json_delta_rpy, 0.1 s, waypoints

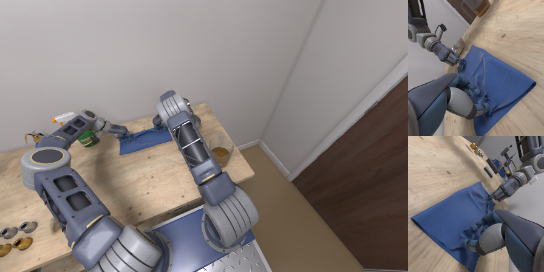R 813 -19 25, 0 0 -100, -1 100 0, 14, tips 12 21 104, 12 58 105, 5 36 61, -8 34 55. L 811 189 25, 2 0 -100, -1 100 0, 14, tips 13 -21 104, 13 -58 105, 5 -36 62, -8 -34 55. Camera 135 -29 680, 61 -25 -75, -38 -92 0

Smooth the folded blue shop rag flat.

{"right": {"position": {"x": 0.0, "y": 0.1, "z": 0.1}, "grip": 0.20, "thumb": {"thumb_x": 0.4, "thumb_y": -1.3, "thumb_z": -0.3}, "index": {"index_x": -0.2, "index_y": 0.9, "index_z": 0.0}, "middle": {"middle_x": -0.1, "middle_y": 0.1, "middle_z": 0.6}, "ring": {"ring_x": 0.0, "ring_y": 0.0, "ring_z": 0.4}}, "left": {"position": {"x": -0.1, "y": -0.1, "z": 0.1}, "rotation": {"roll": 0.2, "pitch": 0.3, "yaw": 0.1}, "grip": 0.19, "thumb": {"thumb_x": 0.3, "thumb_y": 1.9, "thumb_z": 0.0}, "index": {"index_x": -0.7, "index_y": -1.5, "index_z": 0.0}, "middle": {"middle_x": 0.0, "middle_y": -0.2, "middle_z": 0.6}, "ring": {"ring_x": 0.0, "ring_y": 0.0, "ring_z": 0.4}}}
